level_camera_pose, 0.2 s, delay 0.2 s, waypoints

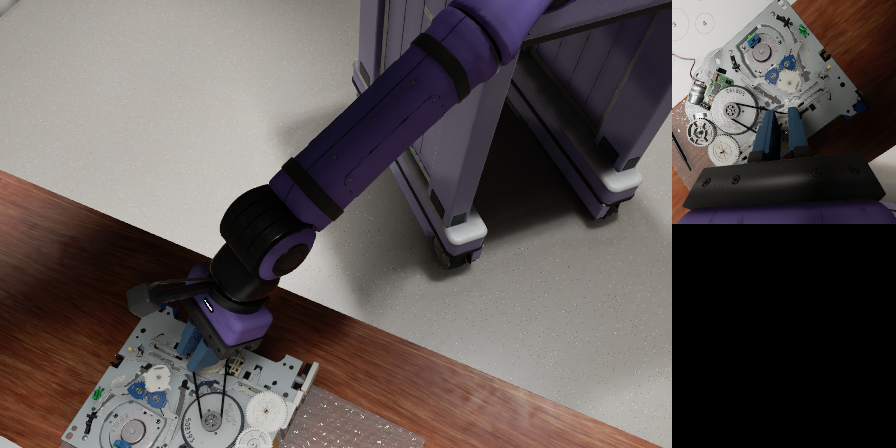R -158 680 271, -47 81 -34, -59 -1 80, 13. Camera 780, 0 84 55, 100 0 0
R460670318453581466441499580013

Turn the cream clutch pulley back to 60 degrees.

R461670318465581454420499560010
